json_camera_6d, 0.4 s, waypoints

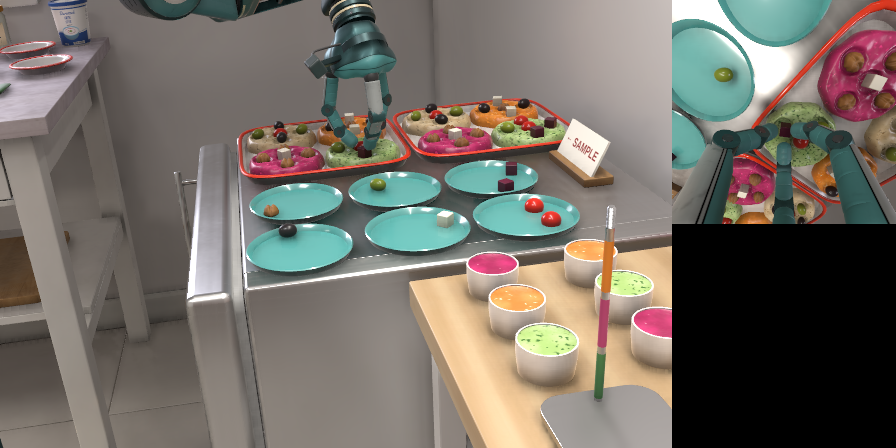R 41 -126 1103, 8 91 40, -34 -36 87, 18, tips 0 -17 153, 16 9 153, -14 8 153. Base. Camera 1235, -8 -91 -41
{"arm": {"position": [0.041, -0.126, 1.103], "rotation": [-0.935, 0.210, -0.285, -0.345, -0.356, 0.869], "gripper": 0.018, "thumb": [0.000, -0.017, 0.153], "index": [0.016, 0.009, 0.153], "middle": [-0.014, 0.008, 0.153]}, "base": [0.000, 0.000, 0.000]}

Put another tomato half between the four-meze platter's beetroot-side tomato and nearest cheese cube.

{"arm": {"position": [0.117, -0.128, 1.013], "rotation": [-0.694, 0.345, -0.632, -0.715, -0.230, 0.660], "gripper": 0.025, "thumb": [0.000, -0.020, 0.153], "index": [0.018, 0.011, 0.152], "middle": [-0.018, 0.010, 0.153]}, "base": [0.000, 0.000, 0.000]}
